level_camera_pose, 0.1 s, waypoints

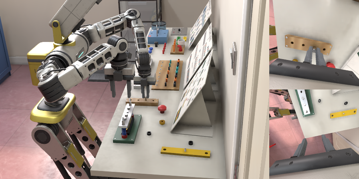R -89 696 1356, 0 100 0, 99 0 -16, 51. L 9 936 1792, 0 100 0, 99 0 -17, 13. Base. Camera 986, -2 45 89, 100 5 0
R478674589500600500599500484051 L502734698500600500599500483013 B500500500

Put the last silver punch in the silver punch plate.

R478674589500600501599500484051 L502732698500600500599500483000
